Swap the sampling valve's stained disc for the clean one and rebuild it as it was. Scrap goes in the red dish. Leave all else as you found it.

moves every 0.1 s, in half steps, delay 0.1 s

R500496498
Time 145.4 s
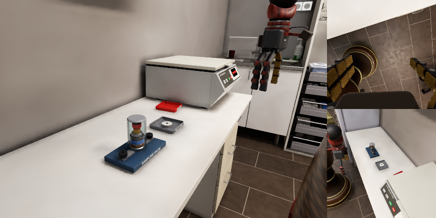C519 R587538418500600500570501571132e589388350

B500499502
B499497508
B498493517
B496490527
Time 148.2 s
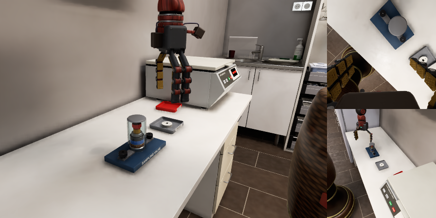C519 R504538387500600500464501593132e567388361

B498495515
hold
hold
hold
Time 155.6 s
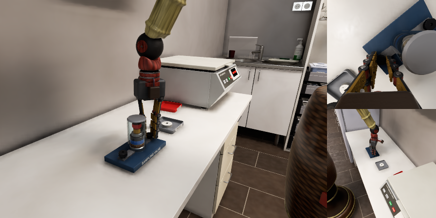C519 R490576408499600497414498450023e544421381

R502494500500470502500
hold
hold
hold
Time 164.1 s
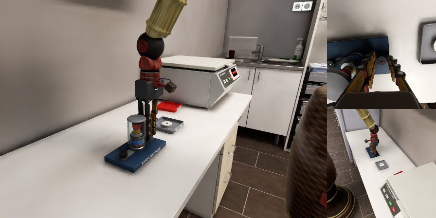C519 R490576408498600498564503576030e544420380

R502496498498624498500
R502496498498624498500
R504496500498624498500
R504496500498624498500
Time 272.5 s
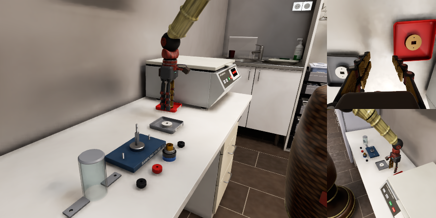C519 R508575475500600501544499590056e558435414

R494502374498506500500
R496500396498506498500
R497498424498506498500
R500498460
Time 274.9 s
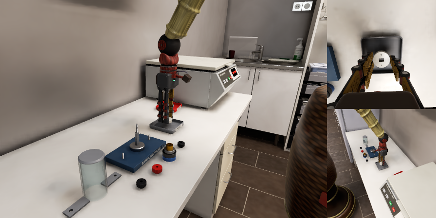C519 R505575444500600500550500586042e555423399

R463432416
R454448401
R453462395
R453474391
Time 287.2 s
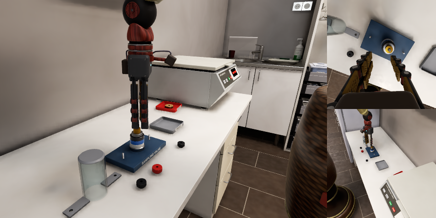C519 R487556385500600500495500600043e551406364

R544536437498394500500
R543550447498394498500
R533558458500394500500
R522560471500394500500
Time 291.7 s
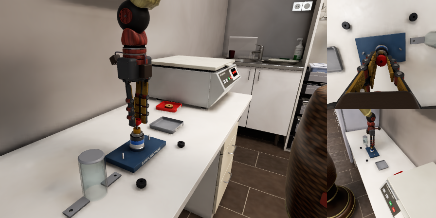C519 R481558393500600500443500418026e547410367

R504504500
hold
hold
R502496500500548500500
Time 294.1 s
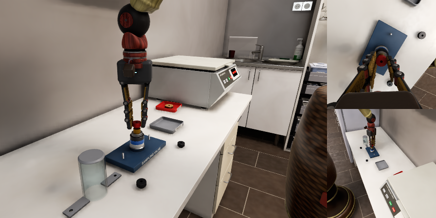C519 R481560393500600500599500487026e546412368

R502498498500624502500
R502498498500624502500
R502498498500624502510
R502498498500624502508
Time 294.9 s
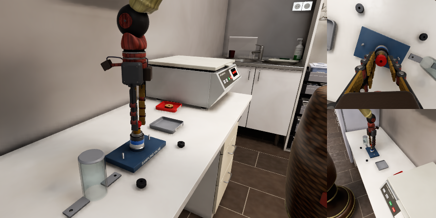C519 R481560393501600500488500401035e546412368

hold
hold
hold
R502496498500450500500
R502496498500400500500
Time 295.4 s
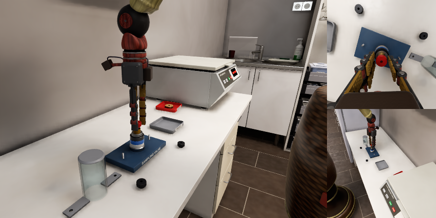C519 R481560393500600500487500401034e546412368

R502496498500378500500
R504496500500376500500
R504494500500376500500
R502494500500376500500
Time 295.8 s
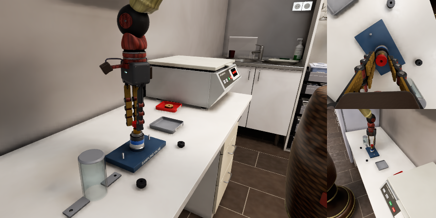C519 R481560393500600500561500421034e546412368

R502496500500376500500
R502496498500376500500
R504496498500376500500
R502496500500376500500
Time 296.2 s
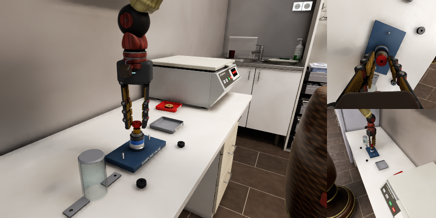C519 R481560393500600500600500498034e546412368

R502496500500376498500
R502496500500376498500
R502496498500376500500
R504496500500378500500
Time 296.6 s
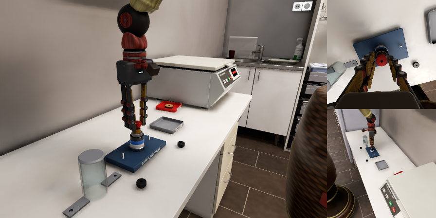C519 R481560393500600500564500577034e546412368

R504494500500378500500
R502496500500376500500
R502496498500376500500
R502496498500376500500
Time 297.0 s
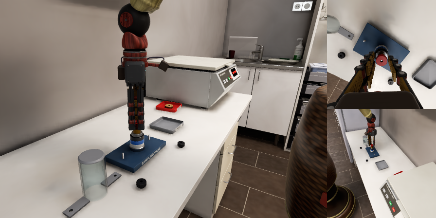C519 R481560393500600500480500598034e546411368

R502496498500376500500
R502496500500376500500
R502496500500376500500
R502494500500376500500
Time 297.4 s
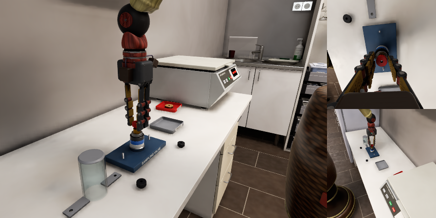C519 R481560393500600500411500546034e546411368

R504496498500376500500
R504496498500376500488
R504496500500378500500
R502496500500386500500
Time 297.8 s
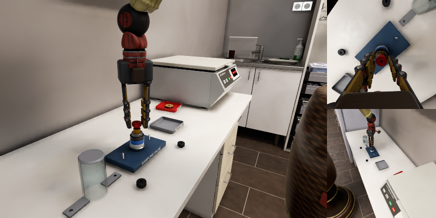C519 R481560393500600500409500459034e546411368

R502496500500426500500
R502496498500470500500
hold
hold
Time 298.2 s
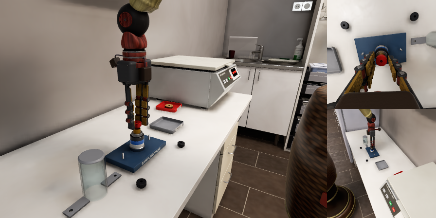C519 R481560393501600500444500417034e546411368

hold
hold
hold
R502496500500550502500
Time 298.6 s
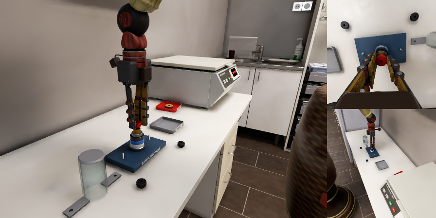C519 R481560393501600500444500417026e546411368

R502496500500600502495
R502496500500622500500
R502496500500622500500
R502496500500624502500
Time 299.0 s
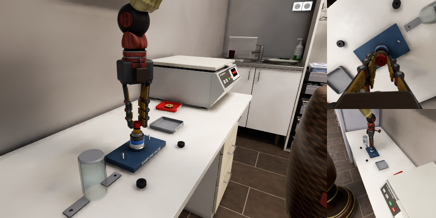C519 R481560393500600500408500460026e546411368

R504496500500624502500
R504496500500624500500
R504496500500624500500
R504496500500624500500
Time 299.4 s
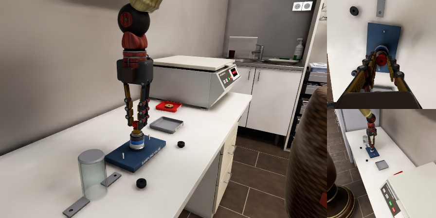C519 R481560393500600500411500547026e546411368

R504496498500624500500
R504496498500624500500
R504496498500624500500
R504496498500624500500
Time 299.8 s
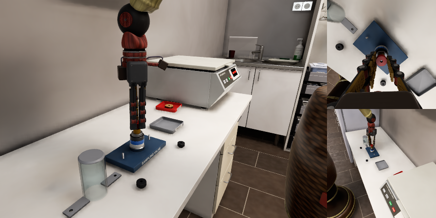C519 R481560393500600500481500598026e546411368

R504496498500624500500
R504496498500624500500
R504496498502624500500
R504496498502624500500
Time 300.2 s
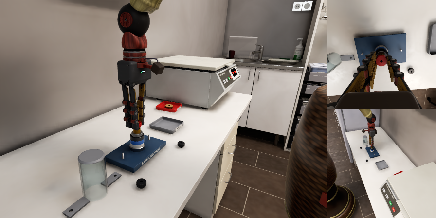C519 R481560393500600500565500576026e546411368

R504496498500624502500
R504496498500624502500
R502494498500624502500
R502494498500624500500
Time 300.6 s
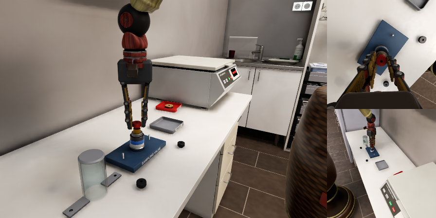C519 R481560393500600500600500497026e546411368

R502494498500624502500
R502494498500624502500
R502494498500624502510
R502494498500624502507
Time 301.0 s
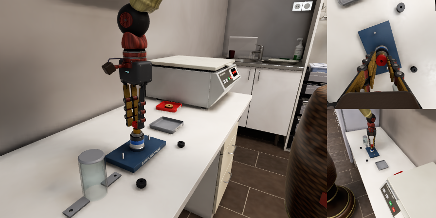C519 R481560393501600500560500420026e546411368

R502494498500616502500
R502494500500574502500
R502496500500528500500
hold
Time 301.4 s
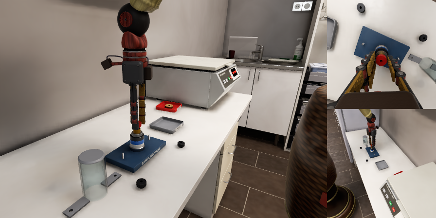C519 R481560393500600500489500401033e546411368

hold
hold
hold
R504494498500450500500
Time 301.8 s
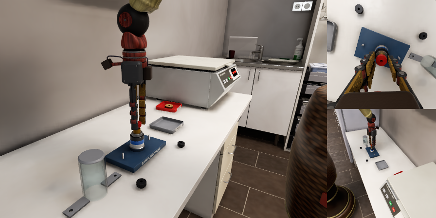C519 R481560393501600500487500401033e546412368

R504496498500400500500
R502496500500378500500
R502496500500378500500
R502496500500376500500
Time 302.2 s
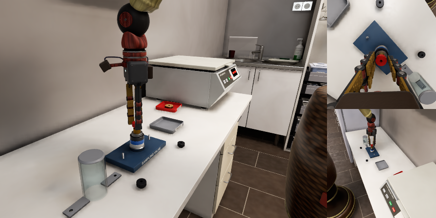C519 R481560393501600500542500409033e546411368

R504496498500376500500
R504496498500376500500
R502496500500376500500
R502496500500376500500
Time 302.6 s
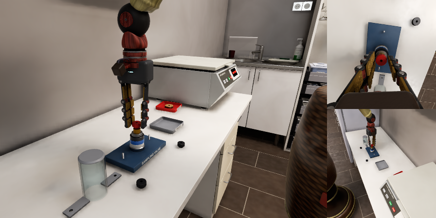C519 R481560393500600500597500476033e546411368

R502496500500376500500
R504496500500376500500
R504496500500376498500
R502496498500378498500
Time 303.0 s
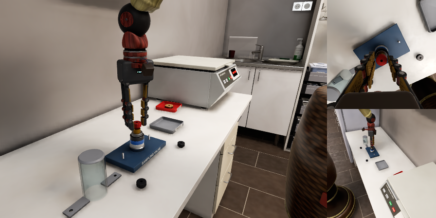C519 R481560393500600500579500561033e547411368

R500496498500378500500
R502498500500376500500
R504496500500376500500
R504496500500376500500
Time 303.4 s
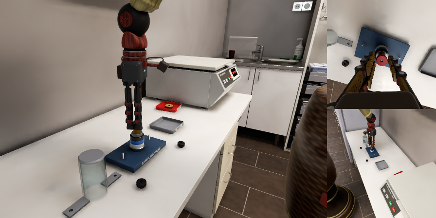C519 R481560393500600500503500600033e546411368

R502496498500376500500
R502496498500376500500
R502496498500376500500
R502496500500376500500
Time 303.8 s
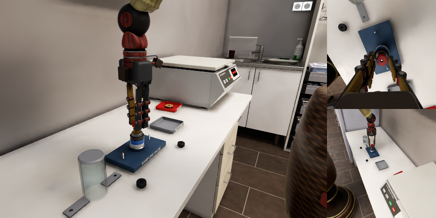C519 R481560393500600500424500564033e546411368

R504496500500376500500
R504496500500376500500
R504496498500376500488
R502496498500378500500
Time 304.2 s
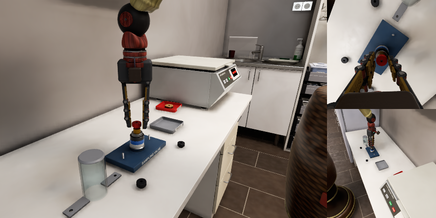C519 R481560393500600500402500480033e546411368

R502496500500386500500
R502496500500426500500
R502498500500470500500
hold
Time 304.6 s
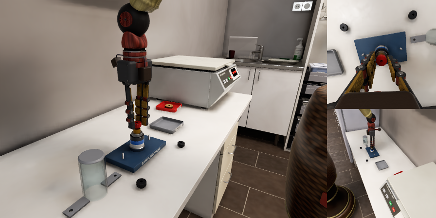C519 R481560393501600500442500419028e546411368

hold
hold
hold
R504496500500550502500
R504496500500600502500
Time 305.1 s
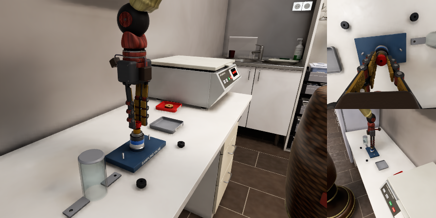C519 R481560393501600500444500417026e546411368

R504498500500622500500
R504498500500624500500
R504498500500626500500
R504498500500626500500
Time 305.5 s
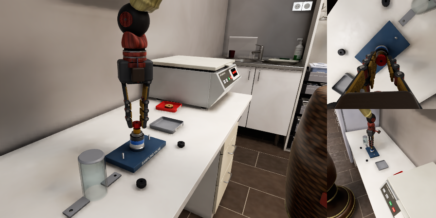C519 R481560393500600500402500481026e546411368

R504498500500624500500
R504498500500624500500
R504498498500626500500
R504498498500626502500
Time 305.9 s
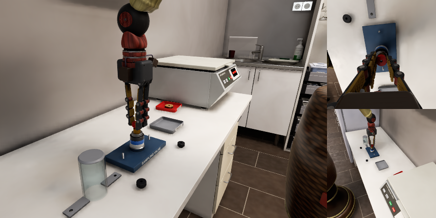C519 R481560393500600500424500565026e546411368

R506498498500624502500
R504498498500624500500
R504498498500624500500
R504498498500624500500
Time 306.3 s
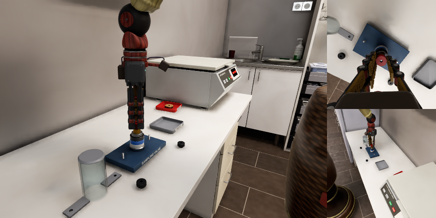C519 R481560393500600500503500600026e546411368

R504498498500624500500
R504498498500624500500
R504498498500624500500
R504498498500624500500
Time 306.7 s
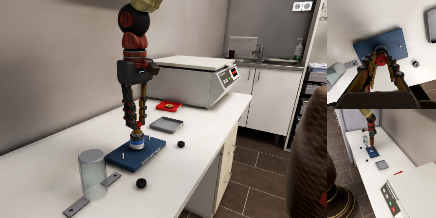C519 R481560393500600500580500560026e546411368

R504498498500624502500
R502498498500624502500
R502498498500624500500
R502498498500624500500
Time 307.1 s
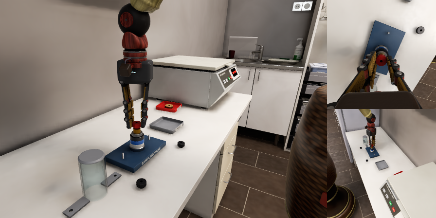C519 R481560393500600500597500475026e546411368

R502498498500624502500
R502498498500622502510
R502498498500622502507
R502498498500616500500
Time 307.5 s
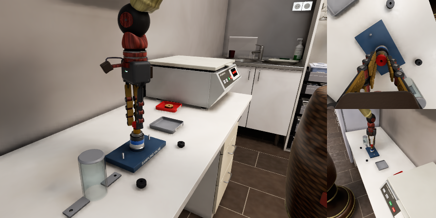C519 R481560393500600500541500409026e546411368

R502498500500576500500
hold
hold
hold
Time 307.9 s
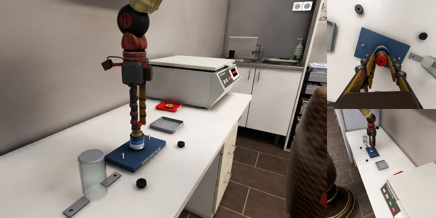C519 R481560393501600500487500401033e546412368

hold
hold
R502496498500452500500
R502496498500402500500
R502496498500378500500
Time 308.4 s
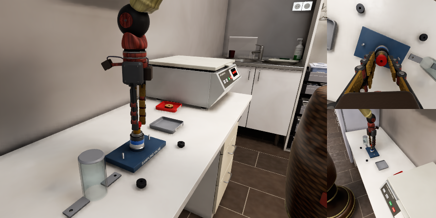C519 R481560393500600500499500400033e546412368

R502496500500376500500
R502496500500376500500
R504496500500376500500
R504496498500376500500
